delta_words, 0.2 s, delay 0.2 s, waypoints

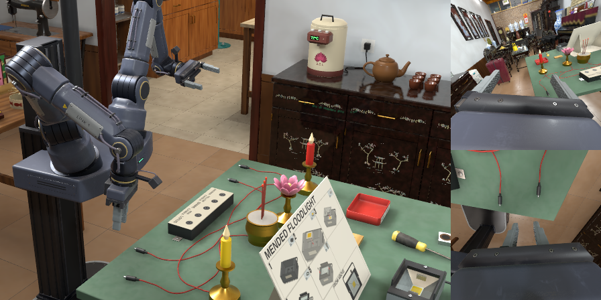R -260 796 1343, -13 99 1, -19 -2 -98, 32. L -51 647 2176, 84 7 -54, -53 33 -78, 110. Base. Camera 1722, 1 40 92, 100 -2 0

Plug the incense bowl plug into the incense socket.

R right 25 down 44 near 40 tipaway 4 cw 1 tipleft 16 L right 0 tipaway 0 B500500500
